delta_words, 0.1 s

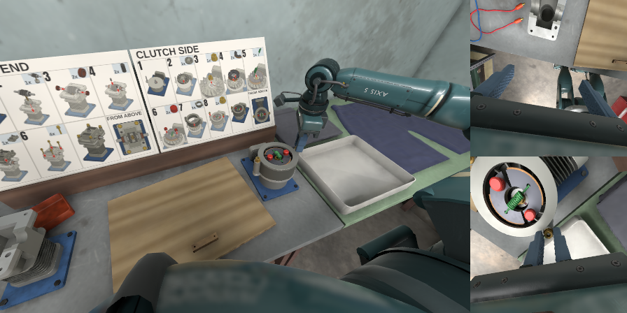R 196 368 423, -1 100 0, 16 0 99, 17. L -407 185 46, 0 100 0, 93 0 37, 110. Base. Camera 1312, 0 70 71, 100 0 0

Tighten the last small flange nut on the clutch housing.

R left 1 ccw 29 open 8 L right 0
